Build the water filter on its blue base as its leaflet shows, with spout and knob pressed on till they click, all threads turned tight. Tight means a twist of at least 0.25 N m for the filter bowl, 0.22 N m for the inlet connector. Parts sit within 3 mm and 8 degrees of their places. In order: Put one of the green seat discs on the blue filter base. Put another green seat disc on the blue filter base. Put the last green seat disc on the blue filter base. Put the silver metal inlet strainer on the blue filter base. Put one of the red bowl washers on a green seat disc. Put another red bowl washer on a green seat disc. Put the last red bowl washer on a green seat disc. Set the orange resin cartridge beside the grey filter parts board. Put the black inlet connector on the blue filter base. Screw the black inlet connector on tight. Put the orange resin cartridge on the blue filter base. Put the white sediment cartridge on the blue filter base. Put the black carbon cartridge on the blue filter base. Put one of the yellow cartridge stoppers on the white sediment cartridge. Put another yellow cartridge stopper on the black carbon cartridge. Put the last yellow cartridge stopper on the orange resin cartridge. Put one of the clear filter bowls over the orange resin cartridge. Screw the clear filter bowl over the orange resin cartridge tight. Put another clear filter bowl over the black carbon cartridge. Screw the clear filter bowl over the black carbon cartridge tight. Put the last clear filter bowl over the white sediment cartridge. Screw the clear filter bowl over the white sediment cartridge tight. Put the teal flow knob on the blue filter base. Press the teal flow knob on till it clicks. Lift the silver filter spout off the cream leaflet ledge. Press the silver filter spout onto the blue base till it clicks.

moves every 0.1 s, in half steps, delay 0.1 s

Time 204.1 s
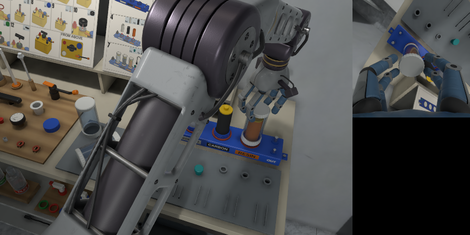C546 R562644399499600500412499453056t518464646i518536647m482536647r482464646e510548328

hold
hold
hold
R500500500500502500500t500502500i500498500m500498500r500502500
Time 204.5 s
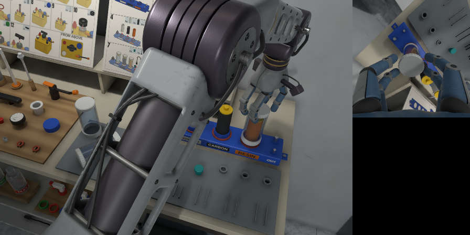C546 R562644399499600500420499441056t518464646i518536647m482536647r482464646e510548328

R500500500500504500500t500505500i500495500m500495500r500505500
R500500500500504500500i500495500
R500500500500510500500t500505500i500494500m500495500r500505500
R500500500500528500500t500505500i500494500m500495500r500505500
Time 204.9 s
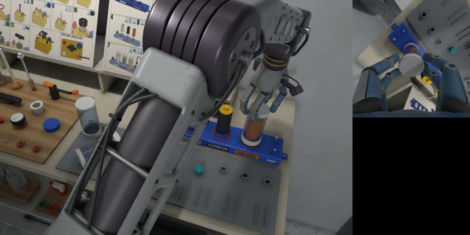C546 R562644399499600500417499444046t518469647i518531647m482532647r482469647e510548328

R500500500500550500500t500505500i500494500m500495500r500505500
R500500500498580499500t500501500i500498500m500499500r500501500
R500502500498602499500t500507498i500488497m500488497r500511497
R500502500500612500500t500514496i500478493m500478494r500521494
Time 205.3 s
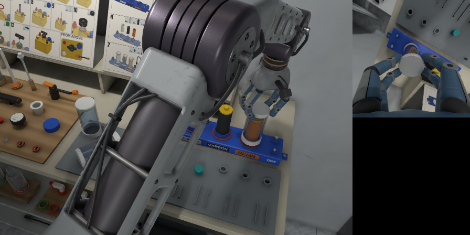C546 R561644399499600500400499497041t518471647i518529647m482531647r482471647e509548328

R500500500500614500500t500519493i500472489m500471490r500527490
R502500501498614499500t500518494r500526491
R502500501497614501500i500473490m500473491
R503498499500614500500
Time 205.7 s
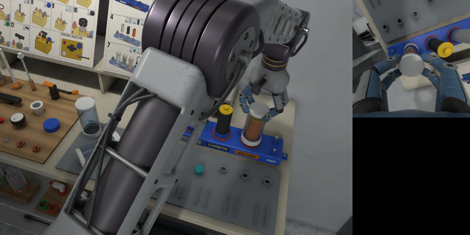C546 R561644399499600500433500574038t519473646i518527646m482529646r482472646e510548329

R503498499498614499500
R503500499498614499500
R503498499498614499500
R503498499500614500500
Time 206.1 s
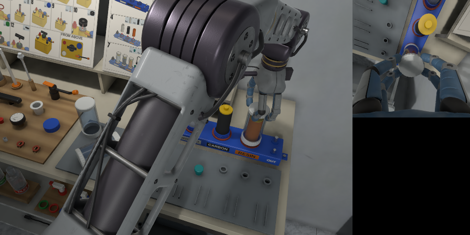C546 R561644399500600500513500599038t519473646i518527646m482529646r482472646e509548328

R503500499499614502500
R504500498497616501500
R504498498497616501500
R502498497498614499500
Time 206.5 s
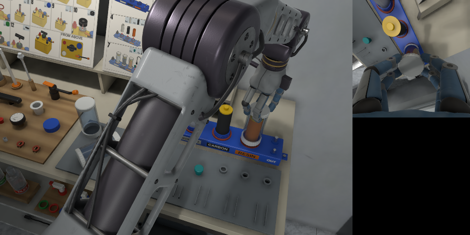C546 R561644399499600500578501563038t519473646i518527646m482528646r482472646e510548329

R502500497498614499500
R502500497497614501500
R502498497499614502500
R502498497499614502500
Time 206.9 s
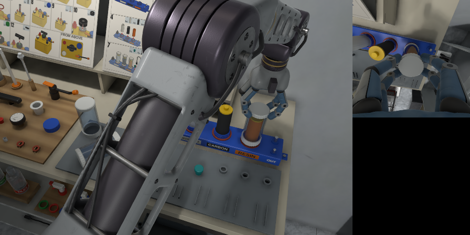C546 R561644399500600500596500471038t519473646i518527646m482528646r482472646e510548329

R502500497497614501500
R502500497497614501500
R499498497498614499500
R499498497498614499500
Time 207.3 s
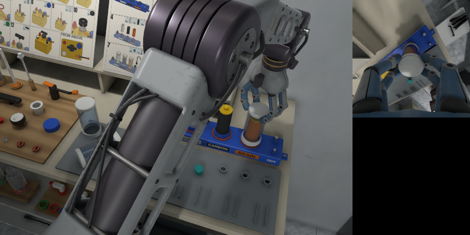C546 R562645399499600500550500413037t519473646i518527646m482528646r482472646e510548329

R501500498500610500500
R501498498500590500500
R501498498499566502500
R501498498499536502500
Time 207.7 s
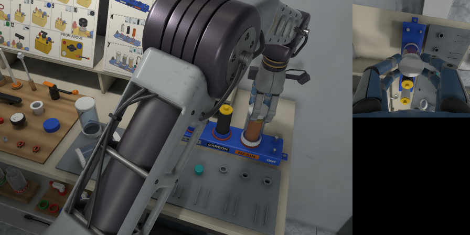C546 R562645399499600500478500402037t519473646i518527646m482528646r482472646e510548328

hold
hold
R500498500t500513496i501481494m501481494r501520494
R500498500498496499500t500504499i500493499m500493499r500507499
